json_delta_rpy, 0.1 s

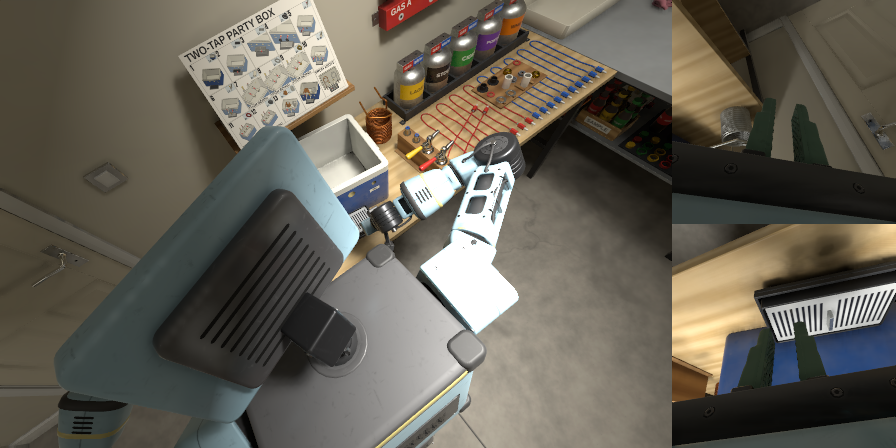R 363 -293 129, 43 -6 -90, 11 99 -1, 21. L 410 409 305, 49 10 -87, 47 81 36, 18. Base. Camera -59 -33 1079, 46 -15 -87, -56 -81 -16

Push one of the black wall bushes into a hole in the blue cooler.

{"base": {"forward": -1.9, "left": -11.1, "turn_left": 0.2}}
